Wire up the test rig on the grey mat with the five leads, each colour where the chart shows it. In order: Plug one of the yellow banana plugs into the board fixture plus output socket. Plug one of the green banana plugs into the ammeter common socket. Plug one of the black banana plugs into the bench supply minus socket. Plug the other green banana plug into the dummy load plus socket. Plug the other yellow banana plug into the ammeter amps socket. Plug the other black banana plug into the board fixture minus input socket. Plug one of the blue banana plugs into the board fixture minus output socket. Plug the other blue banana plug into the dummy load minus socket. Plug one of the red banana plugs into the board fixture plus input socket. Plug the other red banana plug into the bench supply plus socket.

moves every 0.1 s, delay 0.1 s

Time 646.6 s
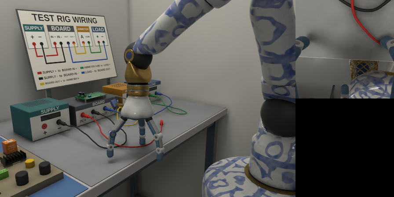C514 R487572405498599488594506535133t500426646i565538647m436537647e547467376

R491499488
R495494496
R498488503
R500483507
R500481508
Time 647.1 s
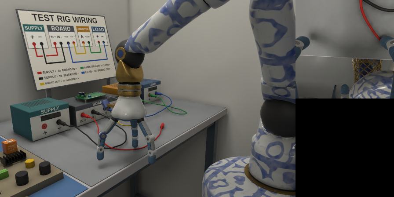C514 R483570400498599488594506535133t500426646i565537647m436537647e546467375

R499487505
hold
hold
hold
R500496500t500503500i498499500m502498500
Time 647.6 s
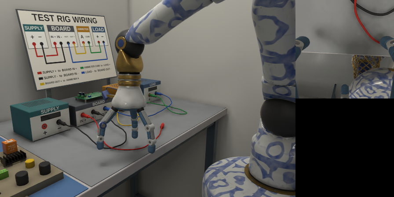C514 R483565402498599488594506535133t500426646i565537647m436537647e548466376

R500491500t500509500i493496500m507495500
R500488500t500512500i490494500m510494500
R501487500t500510500i490494500m510494500
R501489499t500506500i490494500m511494500
R500490499t500504500i490494500m511494500
